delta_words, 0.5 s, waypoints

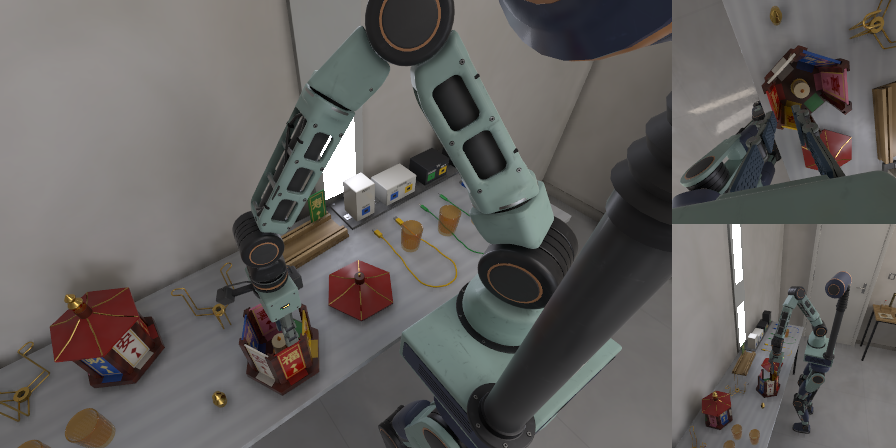R -148 682 372, -1 100 0, -54 0 84, 30. Base. Camera 873, -5 71 70, 100 7 0

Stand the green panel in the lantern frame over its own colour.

R right 15 up 6 away 194 ccw 2 B500500500
